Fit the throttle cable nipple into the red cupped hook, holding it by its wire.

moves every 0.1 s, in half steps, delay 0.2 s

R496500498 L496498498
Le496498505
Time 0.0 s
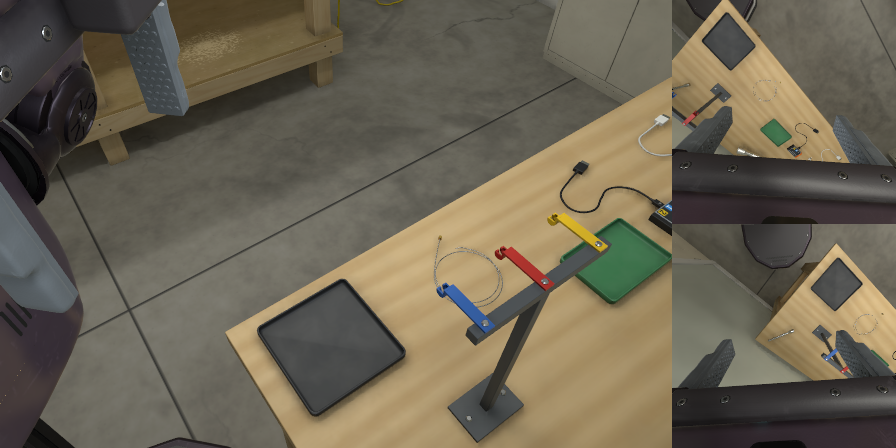C549 R474543295500600500518500598110e434504231 L514540409500600500518500598110e453502355

Le482494509
Le474492512
Le474492512
Le477492511
R497498496 Le480494510
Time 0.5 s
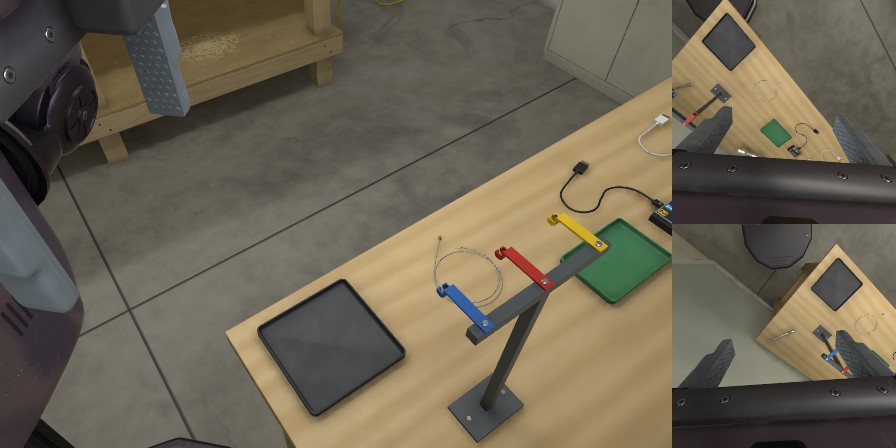C549 R474543295500600500518500598110e434504231 L514540409500600500518500598110e447500357

L497504496502502501460
L496530494504506506460e494498499
L496558494507512512460e503500495
L503584504515520516460e523506489
L513602515520528518460e542512486
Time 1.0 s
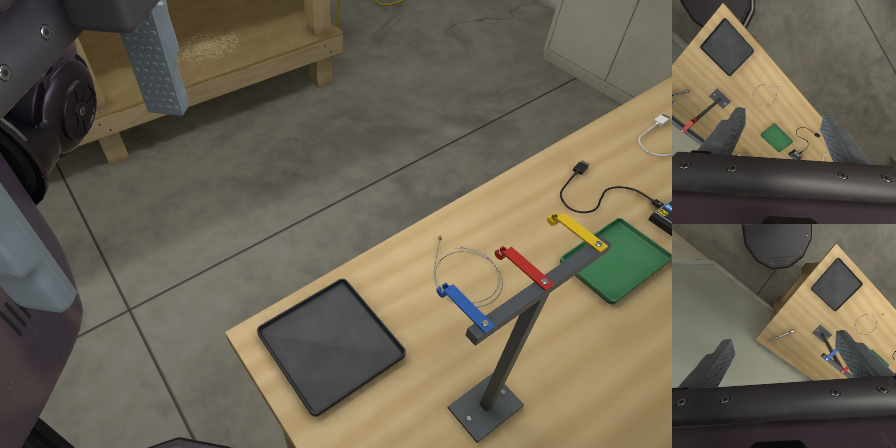C549 R474543295500600500518500598110e434504231 L514547409494600503523498597070e444499357

L518610522521534521460e551518484
L521610525522538519461e557522478
L521608530520540518500e562528472
L520606529518540517500e570536464
L519606526517542515500e576546456
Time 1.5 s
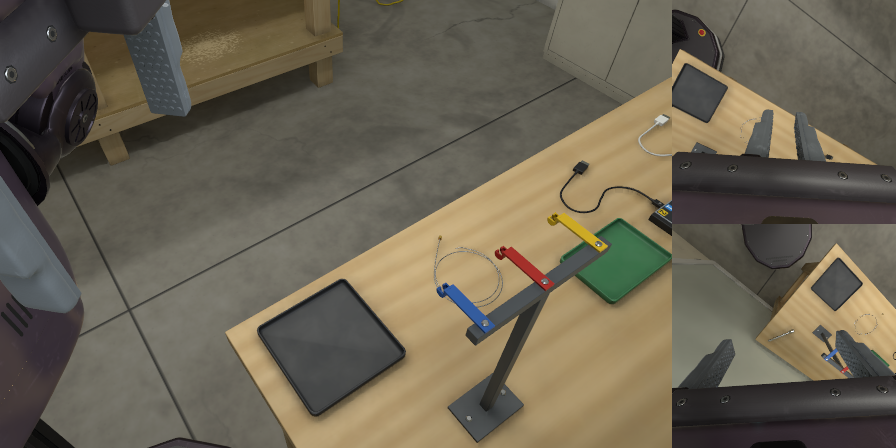C549 R474543295500600499518501598110e434504231 L520578416481594527555488583013e457505352

L518610522515544516500e575554458
L518610517513546515500e570558469
L518610513511548514500e564562472
L519610502507548514500e559568468
L519612491503550512500e554568470
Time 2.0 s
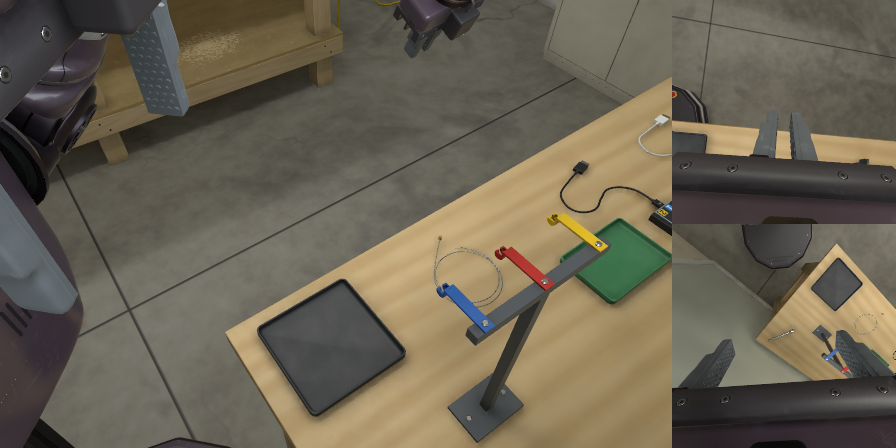C549 R474543294500600500518500598110e434504231 L526609422482587547586490551013e476519342

L521610479502550510500e542562476
L521606464498548508500
L522602448495546506500
L520594434492542503500
L518588420488536501500
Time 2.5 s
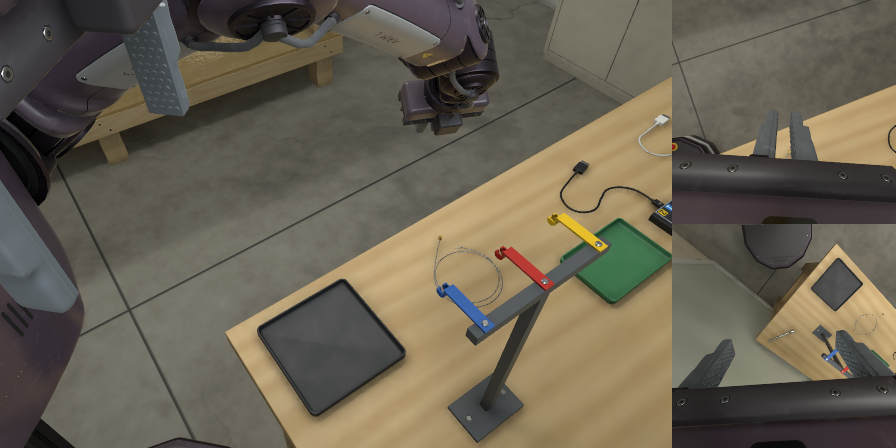C549 R474543295500600500518500598110e433504231 L532640414496586551600500507013e487535334

L516582415484532501500
L515580421485530499500e514548475
L513582435489524499500e516558479
L507580466493516501500e522558501
L505572494e523562508
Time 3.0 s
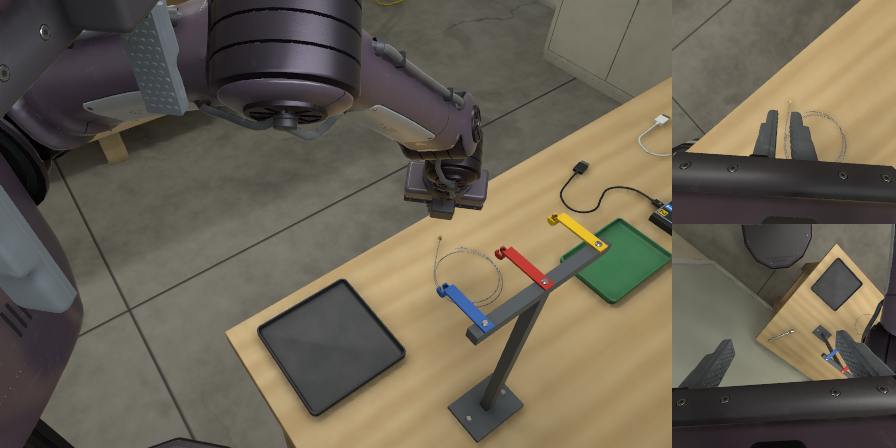C549 R474543294500600500518500598110e433504231 L537665393509591540597501477013e490547328

L504558506498502499500e518560504
L501540507e512546503
L497516505
hold
hold
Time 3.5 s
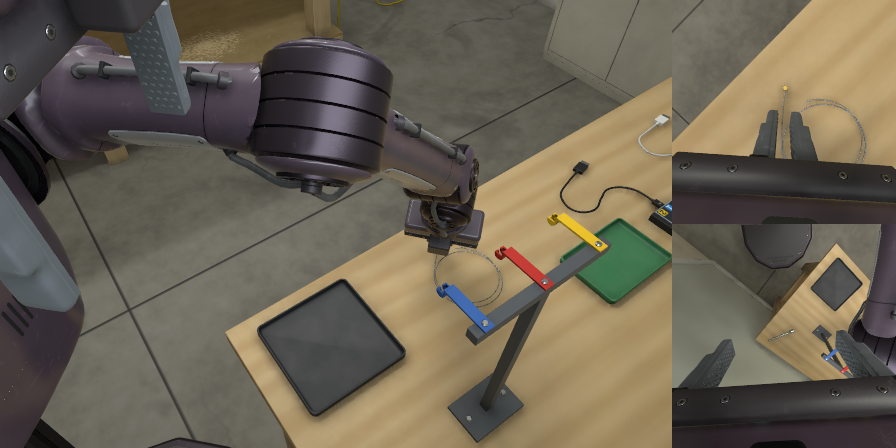C549 R474543295500600500518500598110e433504231 L539679394510592538596500473013e494559329

L499498497
hold
hold
L499502502
L498504504e503518499
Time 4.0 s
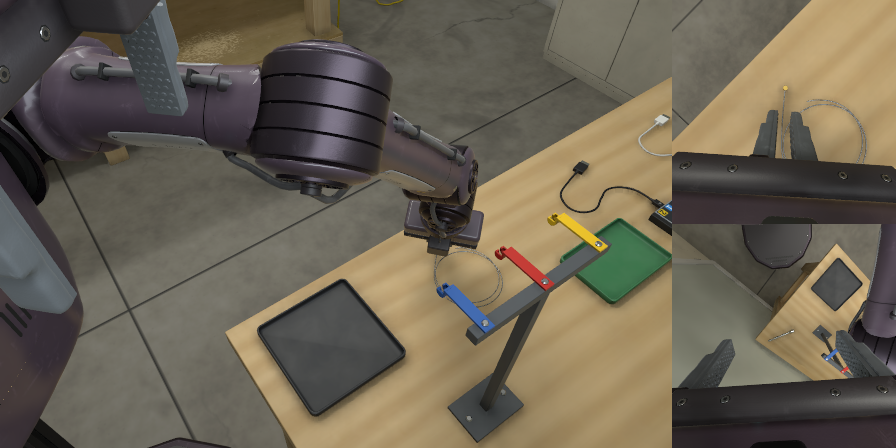C549 R474543295500600500518500598110e433504231 L539679394510592538596500473013e494560329

L497506505e502522496
L498506504e503520499
L499506502e503512504
L501504503e504512506
L500506504
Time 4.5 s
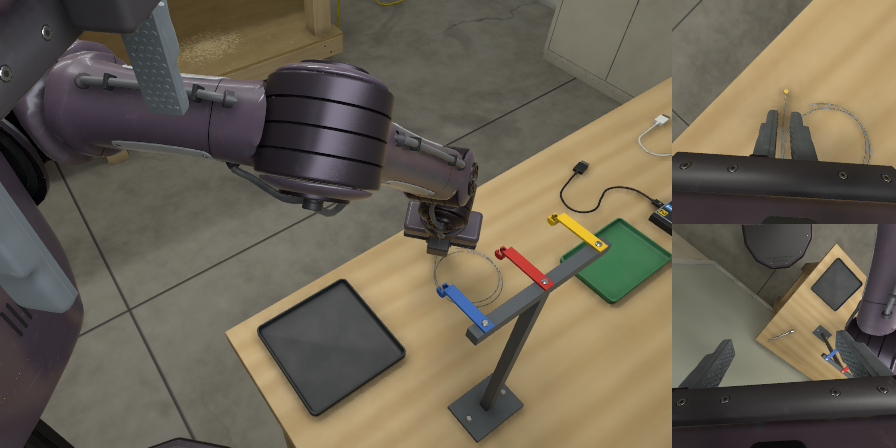C549 R474543295500600500518500598110e433504231 L539681395510592538596500473013e495563329

L499506506
L497506505
L500506504
L499506502
L497508501e501518498
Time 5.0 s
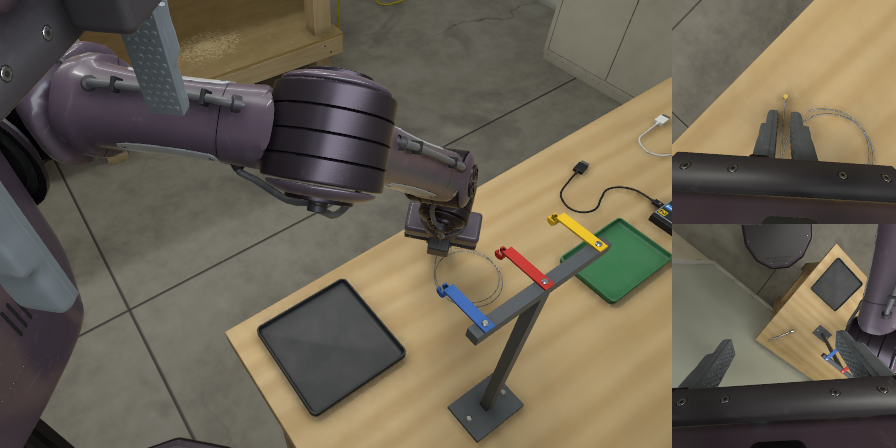C549 R474543295500600500518500598110e433504231 L540683397510592538596500474013e495565330

L498508499e500522496
L498508499e500518496
L498508499e501516498
L498508499
L498498499
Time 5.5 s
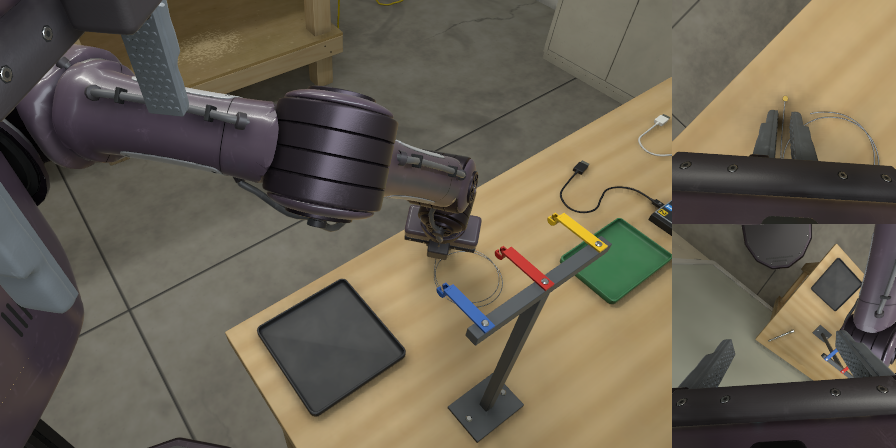C549 R474543294500600500518500598110e433504231 L540686397510592538596500474012e495569329

hold
hold
hold
hold
hold
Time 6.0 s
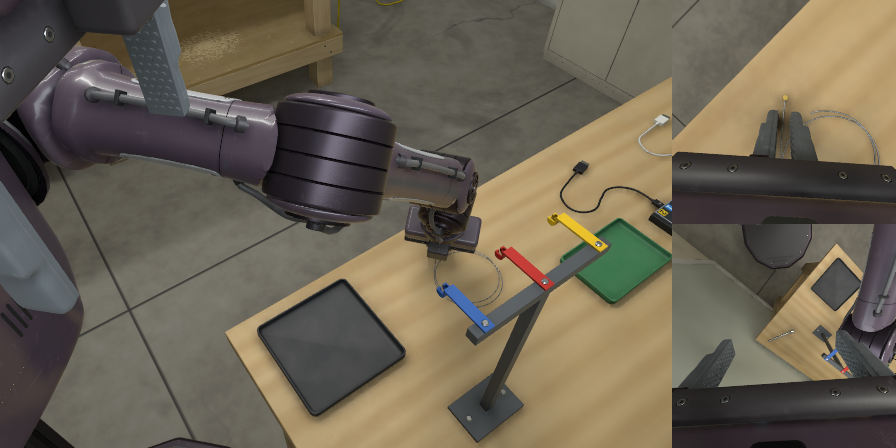C549 R474543294500600500518500598110e433504231 L540686397510592538596500473013e495569329

L498498499500500500487
hold
L498496499
hold
hold
L498498499
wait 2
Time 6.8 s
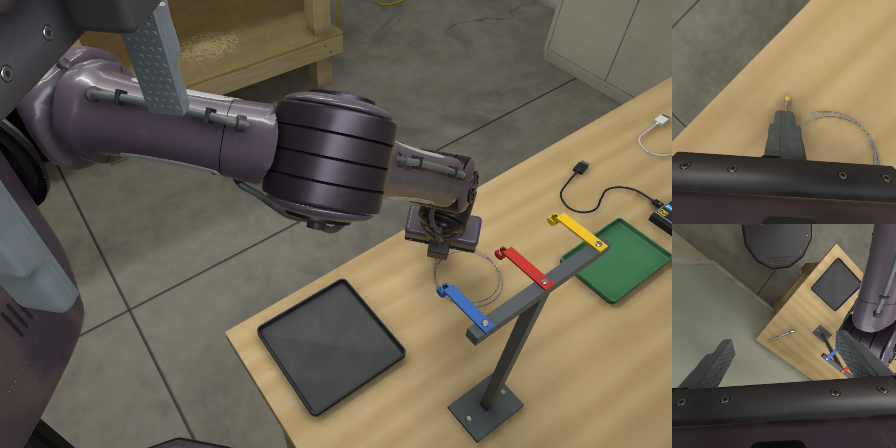C549 R474543295500600500518500598110e433504231 L540686397510592538596500473000e495569329

hold
hold
L496496498
L495496497
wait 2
L498492499
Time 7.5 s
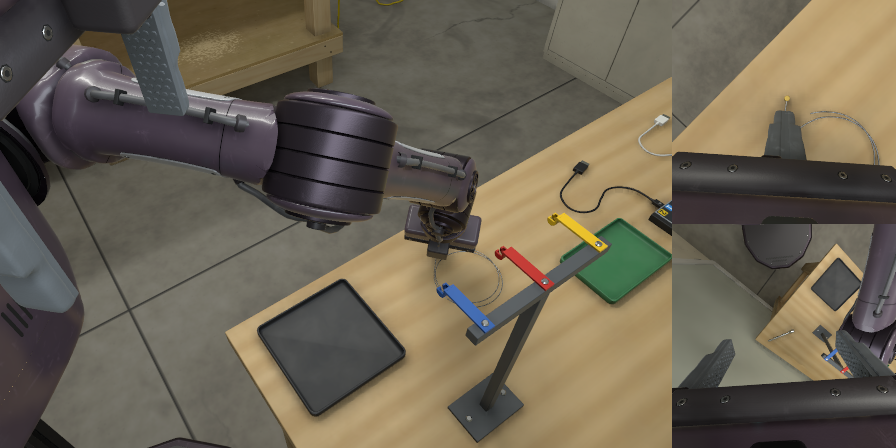C549 R474543295500600500518500598110e433504231 L539686397510592538596500473000e495569329

L498476499
L498454499
L504432502496504494500
L511418505491506487500
L522428510484512477500
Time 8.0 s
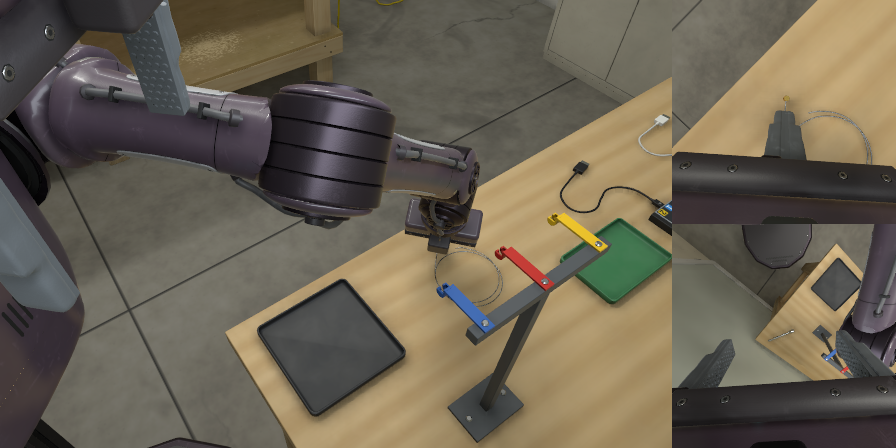C549 R474543295500600500518500598110e433504231 L540679397511592537596499473000e494563327

L533448515480518468500
L531458514484526468500
L522458506489532471500
L507460494499536478500
L495460482508540482500
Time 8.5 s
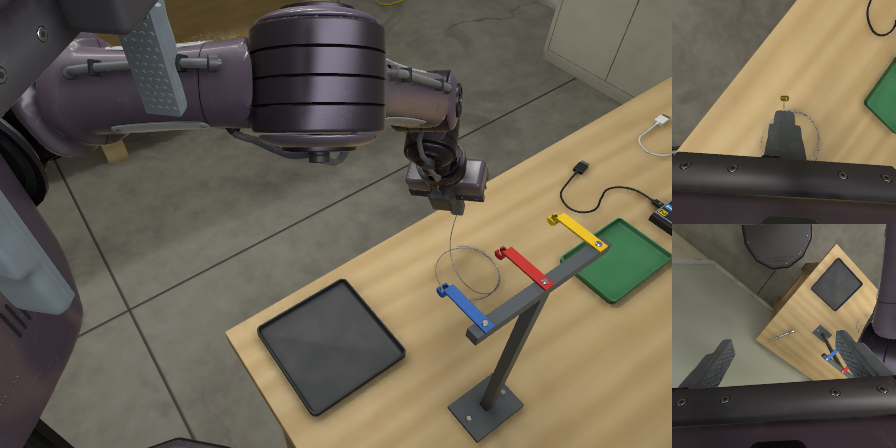C549 R474543295500600500518500598110e433504231 L547662400539590519586472458000e494552334

L489460477512542484500
L487460476513542486500e494490493
L488462479515542487500e496492498
L488464479515542487500
L487464476515542487500
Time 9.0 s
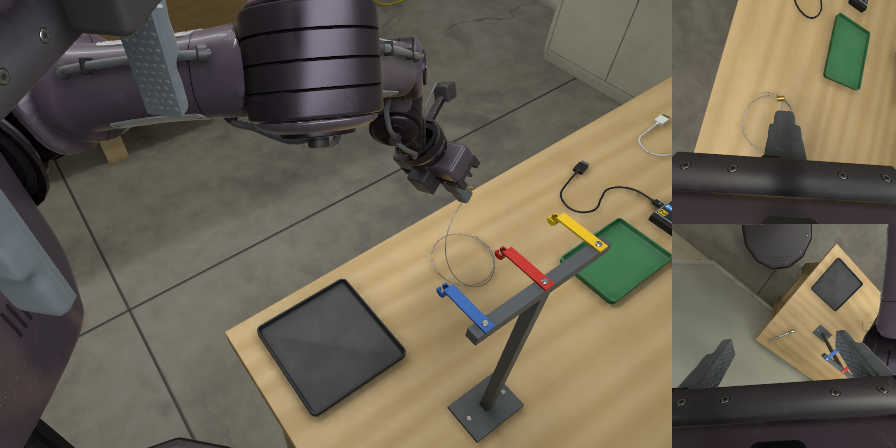C549 R474543294500600500518500598110e433504231 L546652395558581507558465427000e492549332

L486462474515544487500
L485460471513544486500
L484460468512544488500e502488519
L484460464512544488500e497468530
L483458461512544488500e490450540
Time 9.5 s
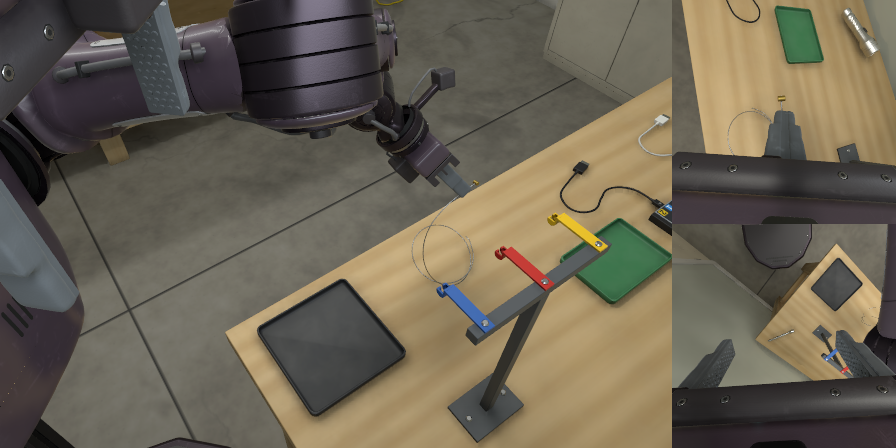C549 R474543295500600500518500598110e433504231 L543641389568573492519472406000e492547333

L480458458511544490500e484442543
L480458453511544490500e479440541
L479458450511546492500e473442534
L478456448512546493500e467444529
L477456445512546493500e463444522
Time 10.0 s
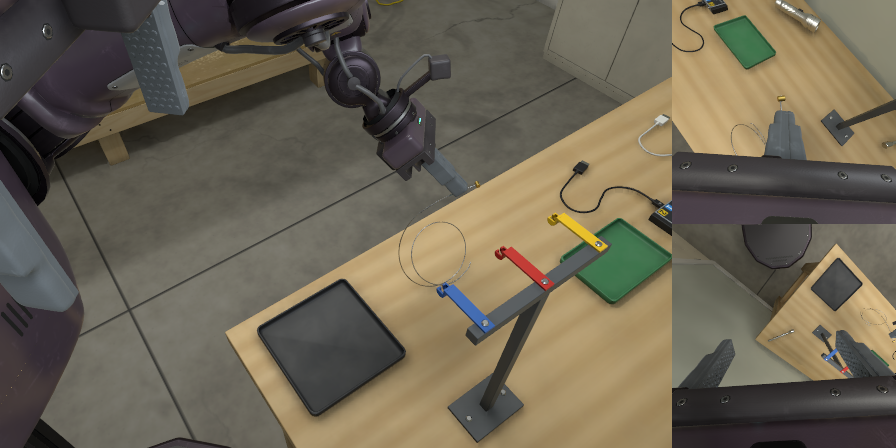C549 R474543295500600500518500598110e433504231 L538630377568568472476484404000e487532344

L477454445511546494500e460446519
L477456445510544493500e457450515
L477456445510544493500e454454514
L479456441510544493500e452456508
L485458438510540493500e454462503
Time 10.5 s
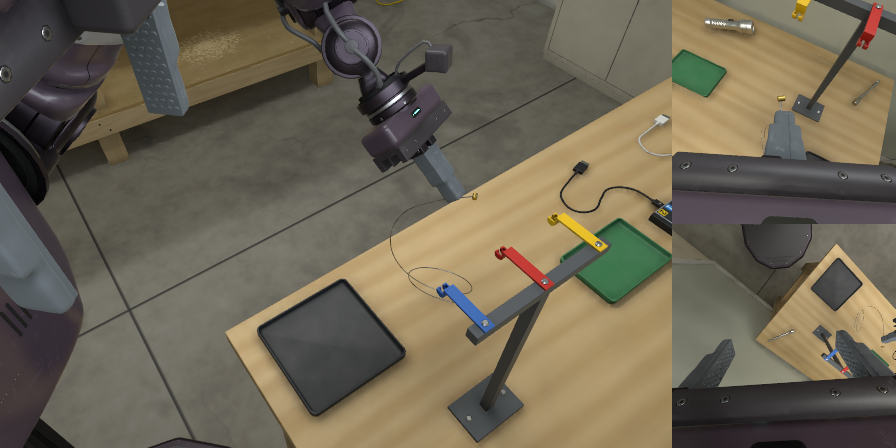C549 R474543295500600500518500598110e434504231 L533618362556568452437497422000e475517349

L502468439506528496500e471478486
L517478444504514500500e490494475
L521488455502506501500
L517494468
L507496486
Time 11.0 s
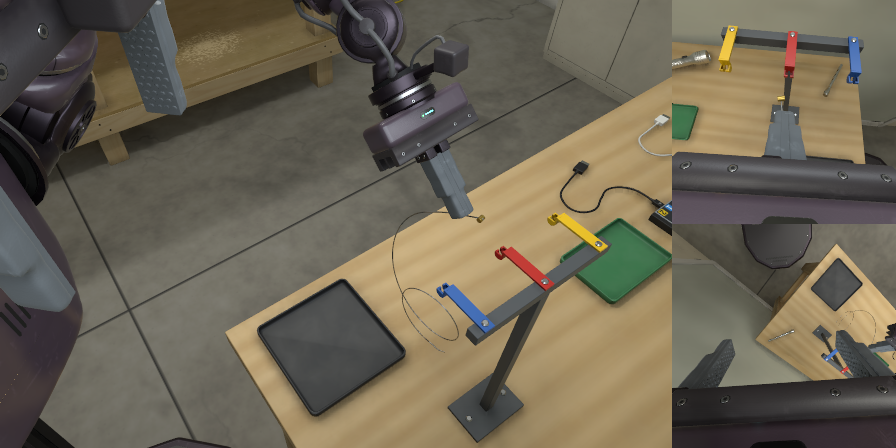C549 R474542294500600500518500598110e434504231 L533610347544570443419504442000e467511345

hold
L496498500
L496498498
hold
hold
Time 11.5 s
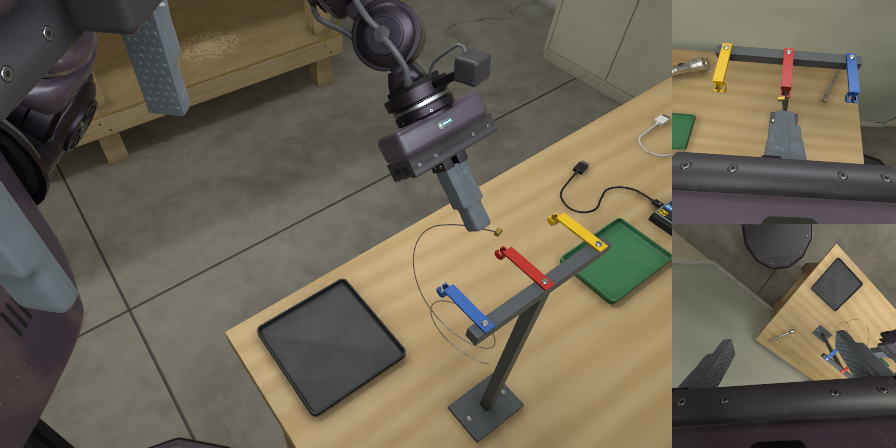C549 R473543295500600499518500598110e434504231 L535609344544570443419504442000e467511344

hold
hold
hold
hold
hold
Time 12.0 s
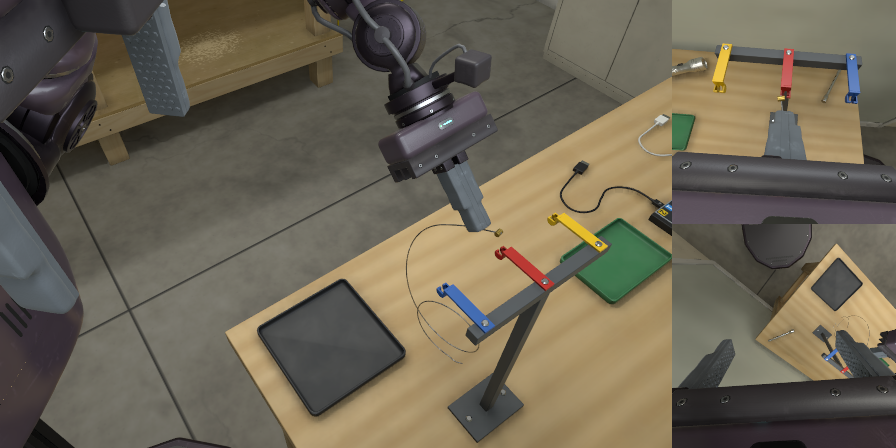C549 R474543295500600500518500598110e434504231 L535609344544570443419504442000e467511344

hold
hold
hold
hold
hold
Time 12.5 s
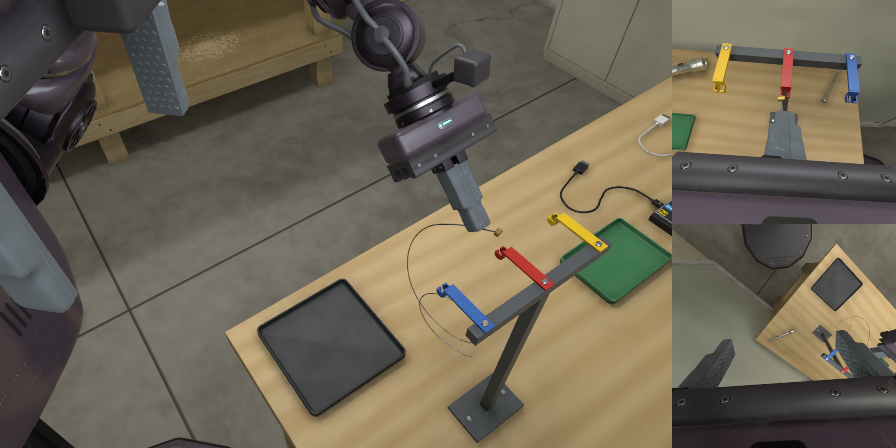C549 R474543295500600500518500598110e434504231 L535609344544570443419504442000e467511344

hold
hold
hold
hold
hold
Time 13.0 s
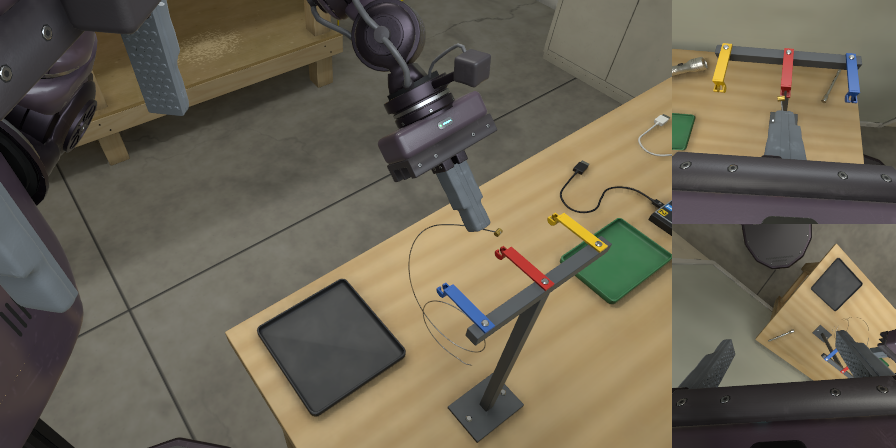C549 R474543295500600500518500598110e434504231 L535609344544570443419504442000e467511344

hold
hold
hold
hold
hold
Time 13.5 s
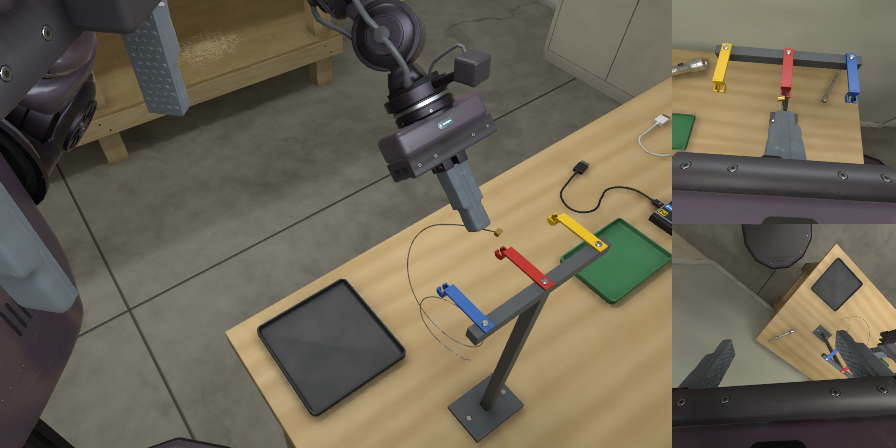C549 R474543295500600500518500598110e434504231 L535609344544570443419504442000e467511344

hold
hold
hold
hold
hold
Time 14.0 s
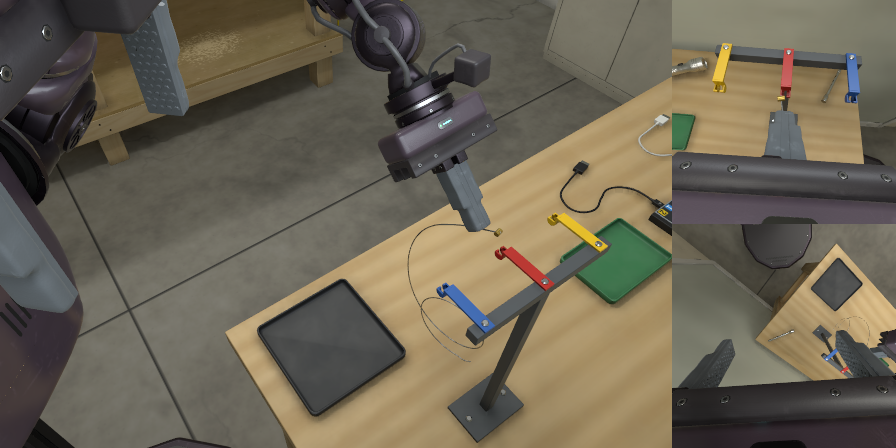C549 R474543295500600500518500598110e434504231 L535609344544570443419504442000e467511344

L497500496501506498500
L499502493501512498500
L502504492500518500500
L502506492500520500500
L502504490500516500500
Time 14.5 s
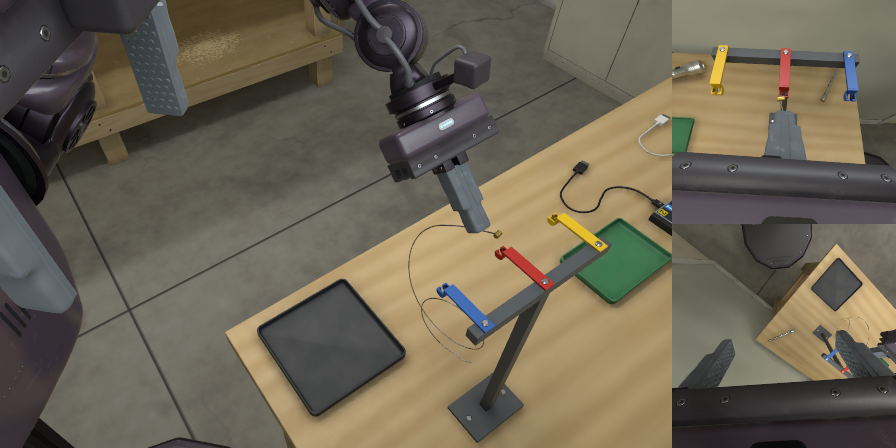C549 R474543294500600500518500598110e434504231 L535610343540570441415504447000e470513346

L502502490500510500500
L502498492500506500500
hold
hold
hold
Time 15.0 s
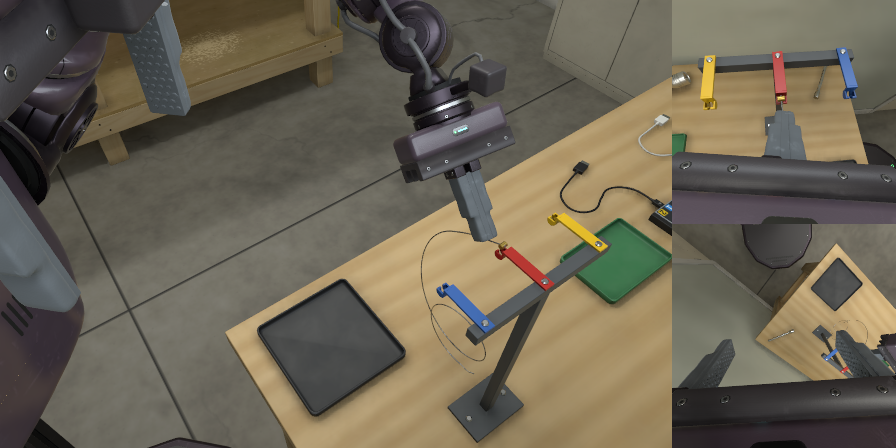C549 R474543295500600500518500598110e433504231 L537611341533570436410504457000e472514347

hold
hold
hold
hold
hold
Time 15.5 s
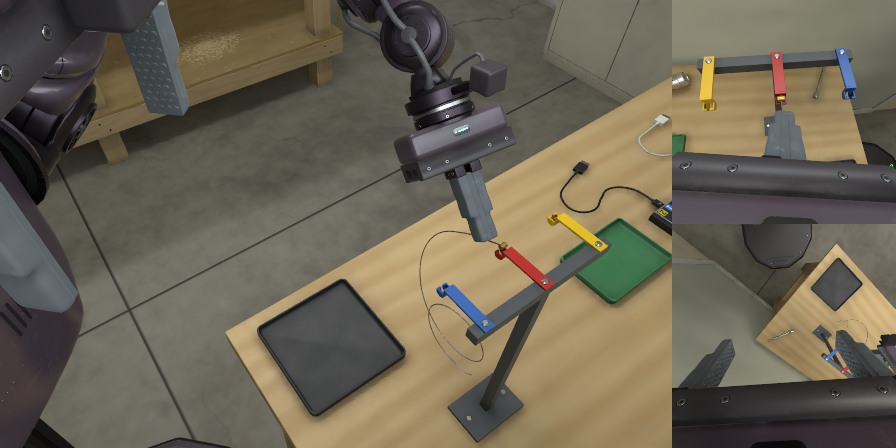C549 R474543295500600500518500598110e434504231 L537611341533570436410504457000e472514347

L496498498
hold
hold
L497502496
L499504497
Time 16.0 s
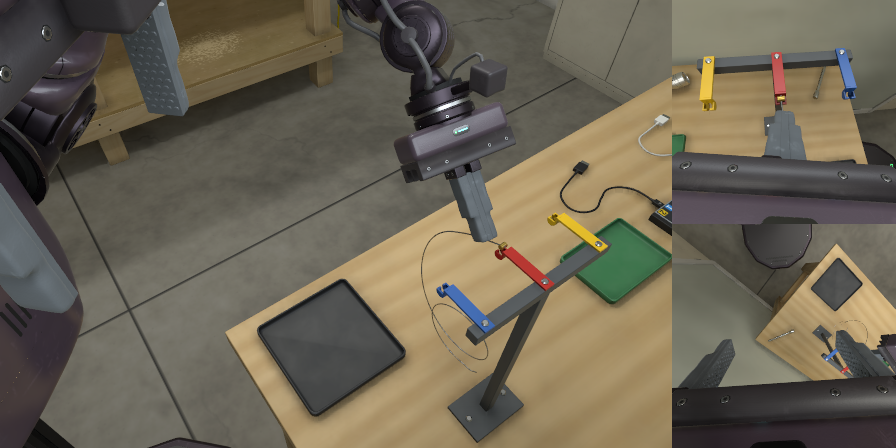C549 R474543295500600500518500598110e434504231 L537611341533570436410504457000e472514347

L499504497
L497504496
L497506496
L497506496499500497500
L499504497491500491500
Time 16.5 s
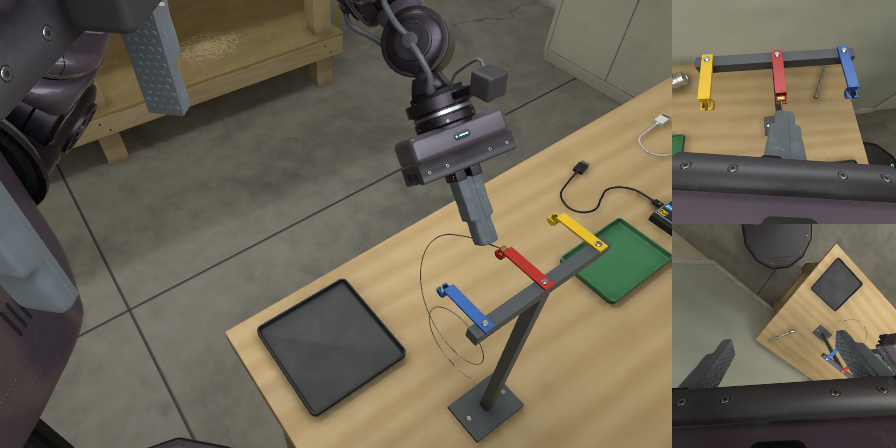C549 R474543295500600500518500598110e434504231 L537613341533570436410504457000e473515347

L498504499482500487500
L498504499478500485500e514514569
L498504499476500485500e507514583
L497502496476500484500e508520586
L497502496480500486500e507524579
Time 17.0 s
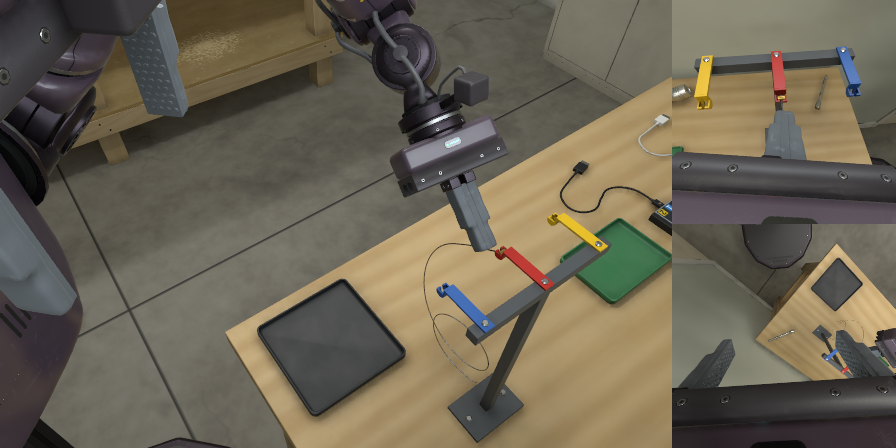C549 R474543294500600500518500598110e433504231 L537614340539557427410507457000e476518361

L497502496488500492500
hold
hold
hold
hold
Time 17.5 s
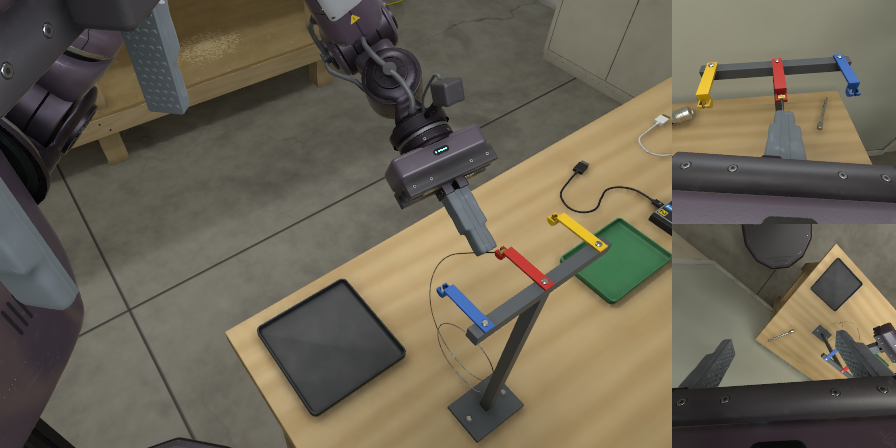C549 R474543295500600500518500598110e433504231 L538615340543544421411509456000e477521372

hold
hold
hold
hold
hold
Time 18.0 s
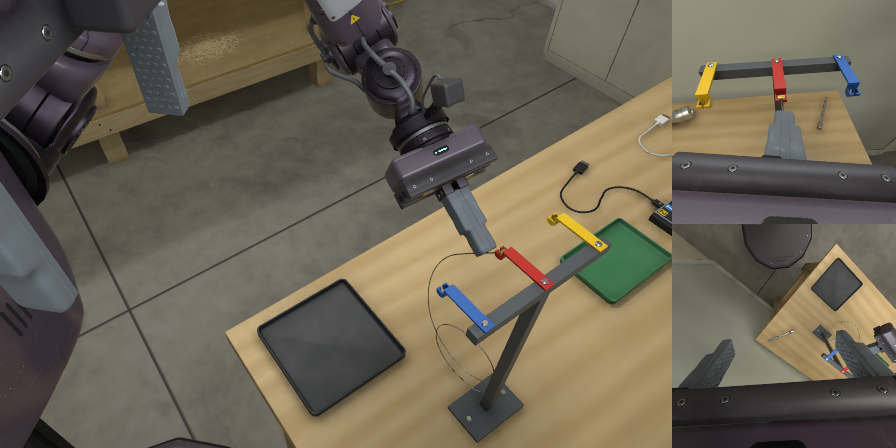C549 R474543295500600500518500598110e433504231 L537615340543544421411509456000e477521372

hold
hold
hold
hold
hold
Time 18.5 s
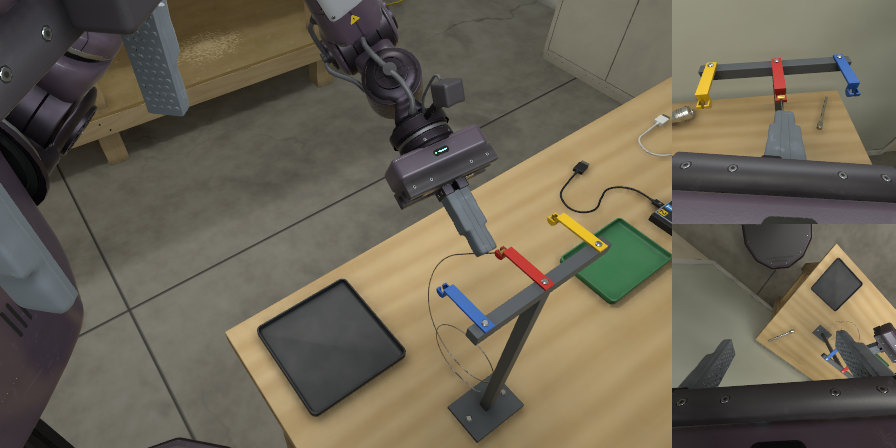C549 R474543295500600500518500598110e433504231 L537615340543544421411509456000e477521372

hold
hold
hold
hold
hold
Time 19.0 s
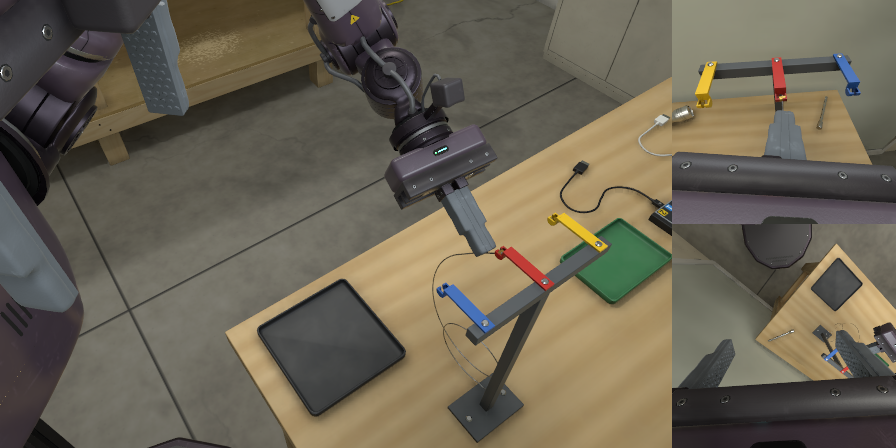C549 R474543295500600500518500598110e433504231 L537615340543544421411509456000e477521372

hold
hold
hold
hold
hold
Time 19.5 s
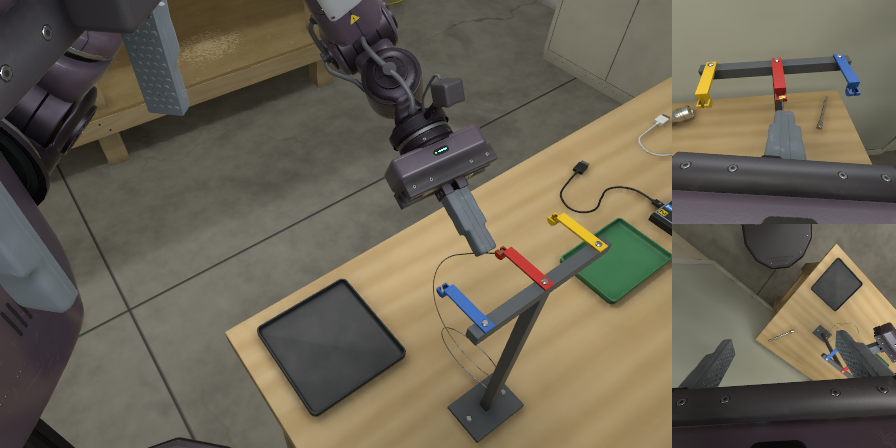C549 R474543295500600500518500598110e433504231 L537615340543544421411509456000e477521372

hold
hold
hold
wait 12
L496498498501500498520
hold
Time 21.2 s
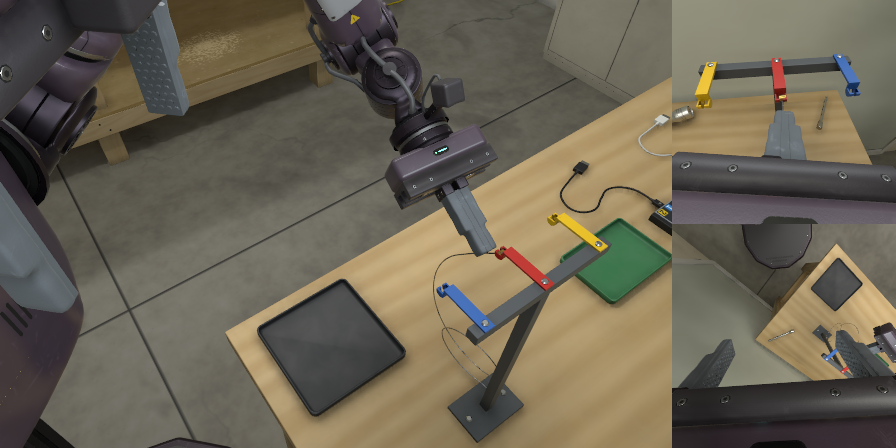C549 R474543295500600500518500598110e433504231 L537615340543544421411509456000e477521372

hold
L498498499
hold
hold
L495496502500500500516
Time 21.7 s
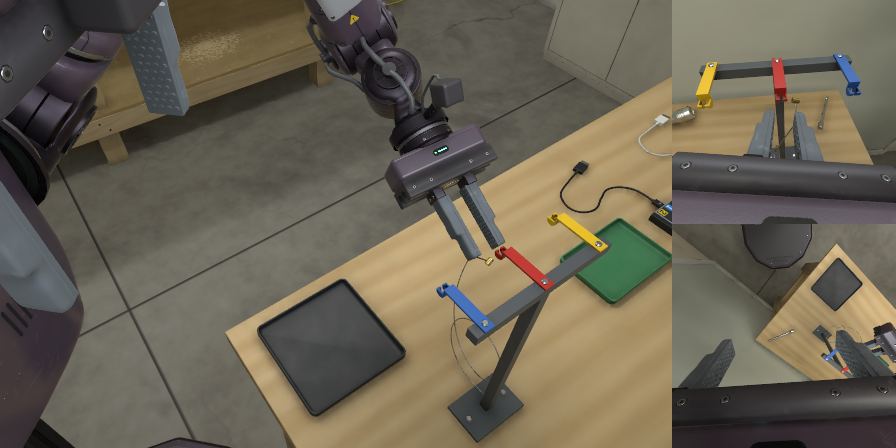C549 R474543295500600500518500598110e433504231 L538615340544544421411509456020e477521372

L489490510e491496515
L483484523e477490535
L472480540e471488539
L464478554e469488538
L459480560e460490548
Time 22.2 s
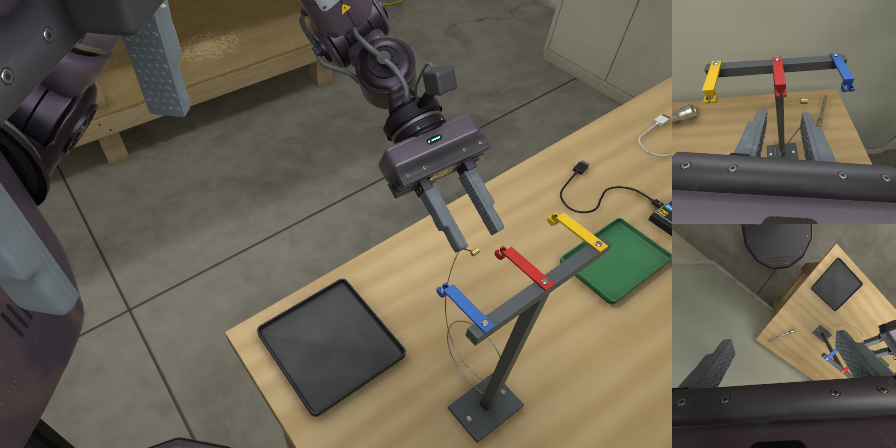C549 R474543294500600500518500598110e433504231 L534613346544544421411509456036e472519378

L459482558e462494544
L465486547e472498531
L475490530e479498526
L488496512
hold
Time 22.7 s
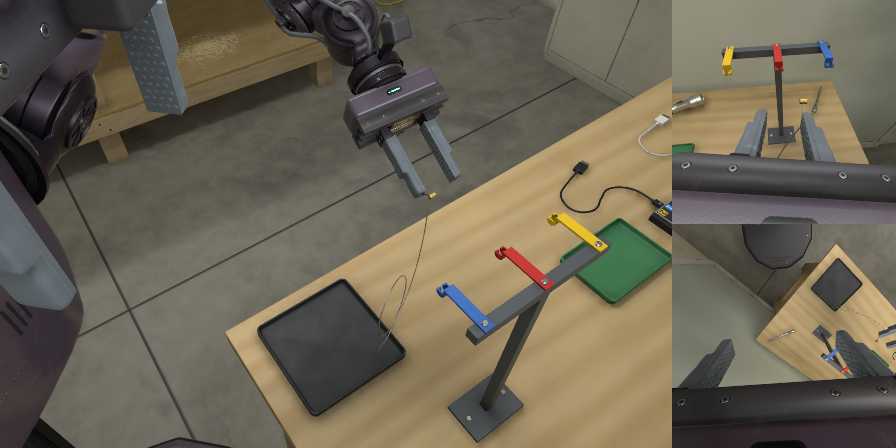C549 R474542295500600500518500598110e434504231 L525609360544544421411509456036e463516387

hold
hold
hold
hold
hold
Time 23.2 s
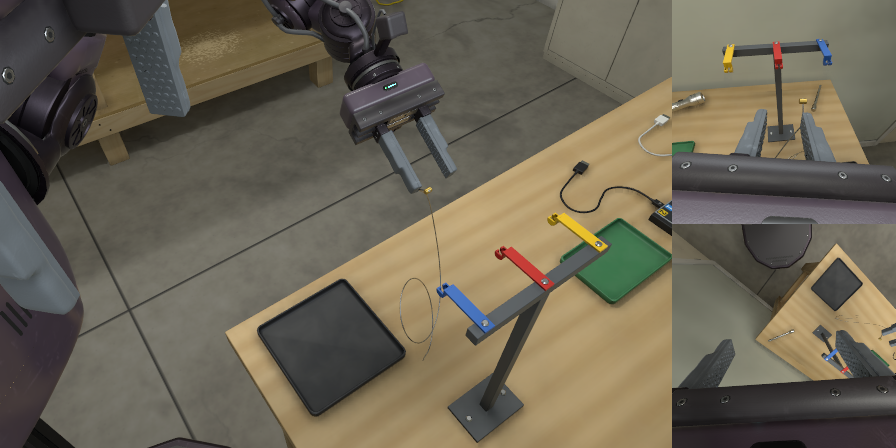C549 R474543295500600500518500598110e434504231 L525609361543544421411509456036e463517388

hold
hold
hold
hold
hold
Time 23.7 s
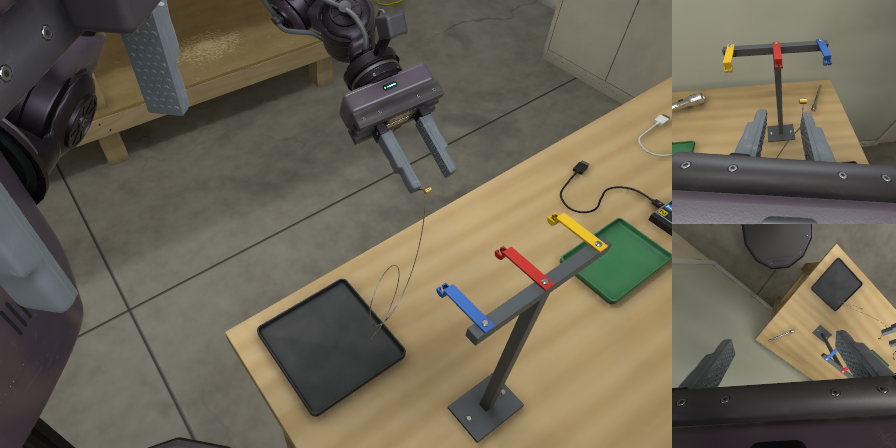C549 R474543295500600500518500598110e434504231 L525609361544544421411509456036e463516388

hold
hold
hold
hold
hold
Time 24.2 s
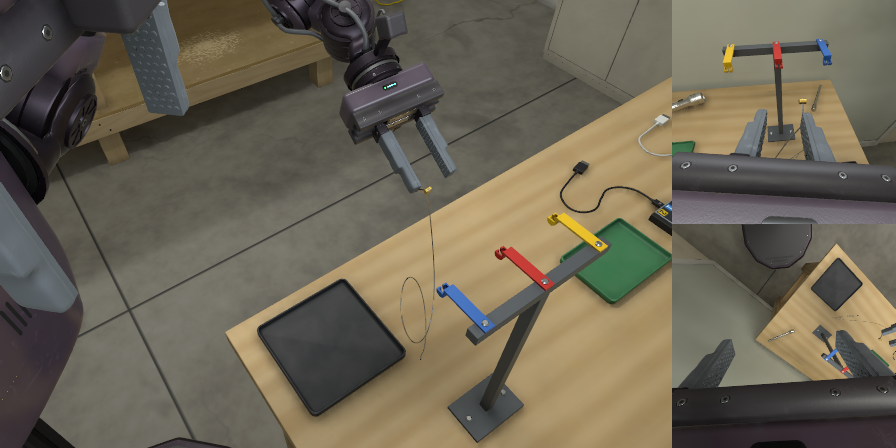C549 R474543295500600500518500598110e434504231 L525609361544544421411509456036e463516388

hold
hold
hold
hold
hold
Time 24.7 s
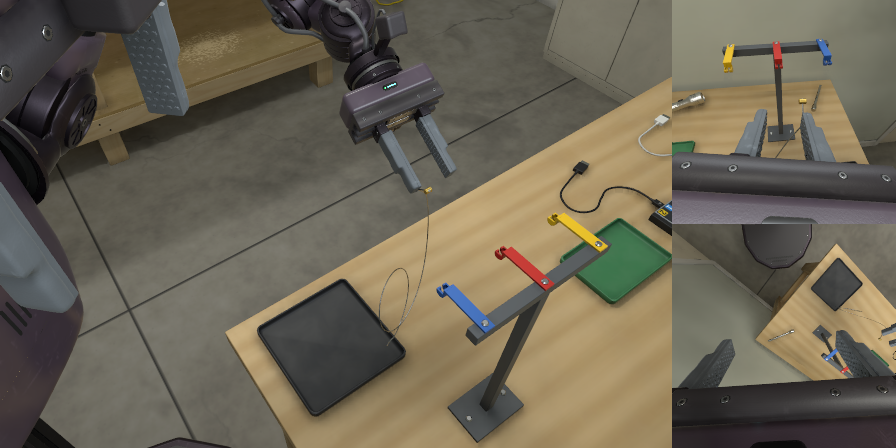C549 R474543295500600500518500598110e434504231 L525609361544544421411509456036e463516388

hold
hold
hold
hold
hold
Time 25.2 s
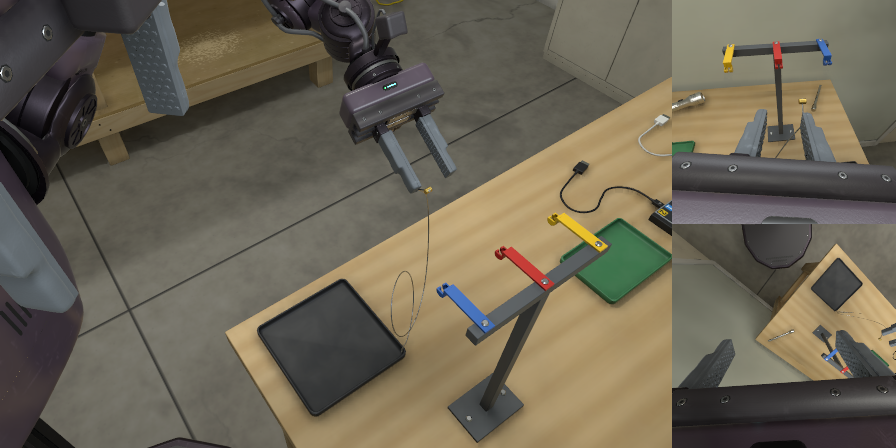C549 R474543295500600500518500598110e434504231 L525609361544544421411509456036e463516388

hold
hold
hold
hold
hold
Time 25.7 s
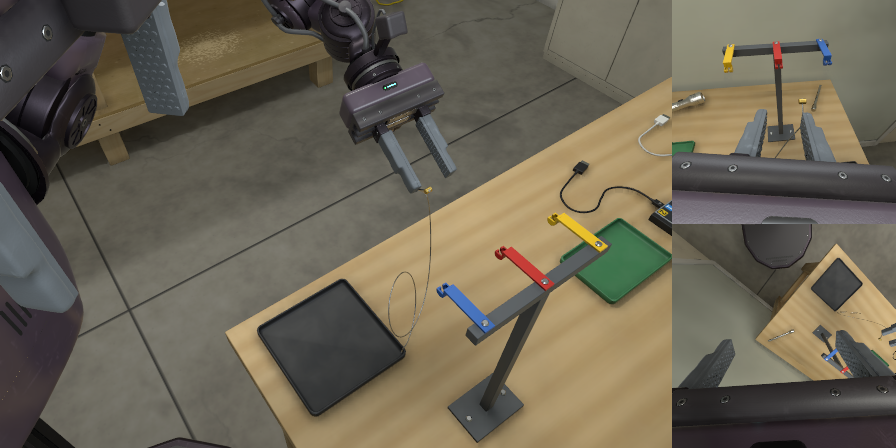C549 R474543295500600500518500598110e434504231 L525609361544544421411509456036e463516388

hold
hold
hold
hold
hold
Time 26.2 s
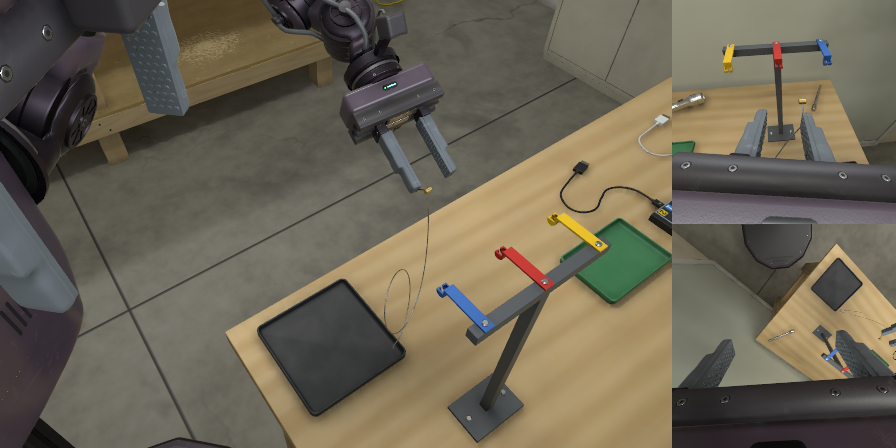C549 R474543295500600500518500598110e434504231 L525609361544544421411509456036e463516388

hold
hold
hold
hold
L498498499500500500464
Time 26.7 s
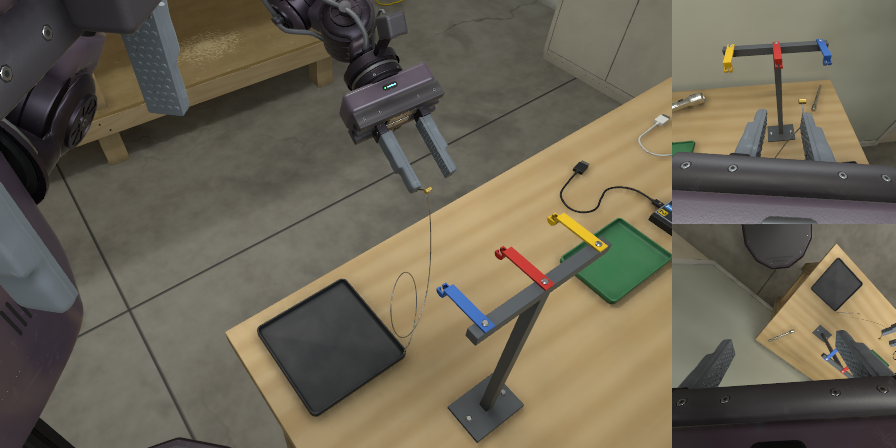C549 R474543295500600500518500598110e434504231 L525609361544544421411509456036e463516388

hold
L496498498
hold
hold
hold
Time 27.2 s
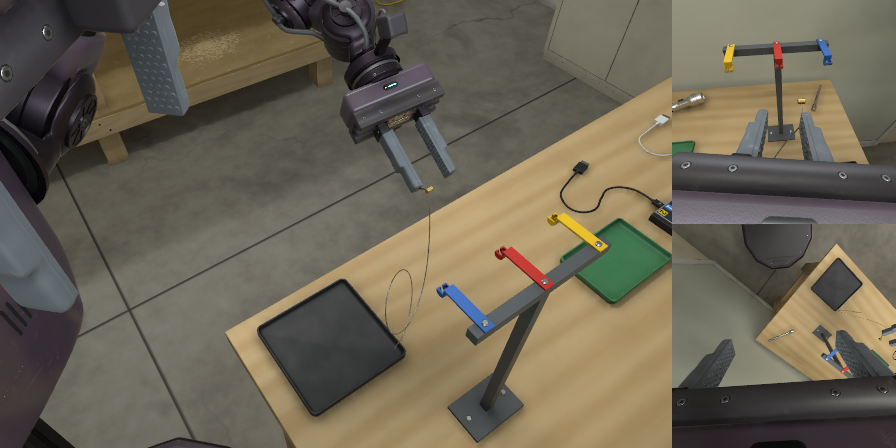C549 R474543295500600500518500598110e434504231 L525609361543544421411509456019e463517388

hold
hold
L502498492504500502500
L508498484506500505500
L514498471512500508500
